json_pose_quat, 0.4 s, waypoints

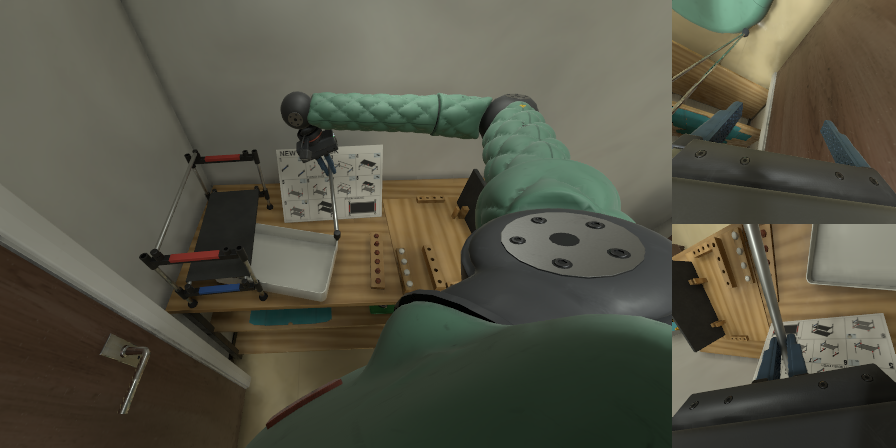R 637 -438 1138, -22 -31 -93, 51 78 -38, 10. L 155 298 697, 49 -6 -87, 21 98 5, 110. Base. Head -38 50. Camera 116 -50 1653, 50 -40 -77, -62 -79 0
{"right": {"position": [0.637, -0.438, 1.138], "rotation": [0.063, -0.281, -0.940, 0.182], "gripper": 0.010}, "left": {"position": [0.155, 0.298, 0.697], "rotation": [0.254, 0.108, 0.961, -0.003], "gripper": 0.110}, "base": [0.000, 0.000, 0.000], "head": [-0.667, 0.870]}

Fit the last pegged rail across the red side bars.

{"right": {"position": [0.724, -0.315, 1.153], "rotation": [0.061, -0.273, -0.943, 0.180], "gripper": 0.000}, "left": {"position": [0.155, 0.299, 0.697]}, "head": [-0.664, 0.869]}
